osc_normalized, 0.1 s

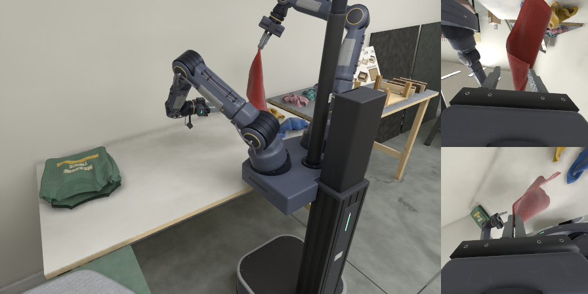R 458 -120 1335, 27 38 -89, -52 -71 -46, 3. L 454 128 1086, -20 -97 -13, 98 -21 0, 61. Base. Camera -612 787 1589, 74 -46 -50, -54 -84 -3

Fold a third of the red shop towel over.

[-0.002, -0.003, -0.003, 0.001, 0.000, 0.125, 1.00, -0.006, -0.035, 0.021, -0.005, -0.004, -0.026, -0.11, 0.000, 0.000, 0.000]
